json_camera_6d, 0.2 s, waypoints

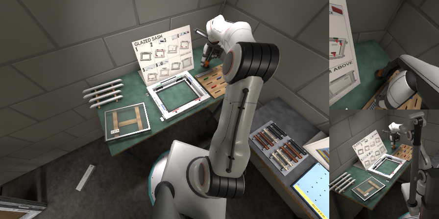R 301 -357 879, -10 56 82, 63 -60 49, 65, tips 22 23 177, 34 109 178, 9 109 178, -14 57 93, -30 56 85. Base. Camera 698, 0 -48 -88
{"arm": {"position": [0.301, -0.357, 0.879], "rotation": [-0.768, -0.567, 0.296, 0.632, -0.602, 0.487], "gripper": 0.065, "thumb": [0.022, 0.023, 0.177], "index": [0.034, 0.109, 0.178], "middle": [0.009, 0.109, 0.178], "ring": [-0.014, 0.057, 0.093], "little": [-0.030, 0.056, 0.085]}, "base": [0.000, 0.000, 0.000]}

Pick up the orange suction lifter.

{"arm": {"position": [0.328, -0.392, 0.902], "rotation": [-0.592, -0.711, 0.380, 0.806, -0.503, 0.314], "gripper": 0.064, "thumb": [0.022, 0.022, 0.177], "index": [0.034, 0.107, 0.178], "middle": [0.009, 0.108, 0.178], "ring": [-0.014, 0.057, 0.094], "little": [-0.030, 0.055, 0.084]}, "base": [0.000, 0.000, 0.000]}
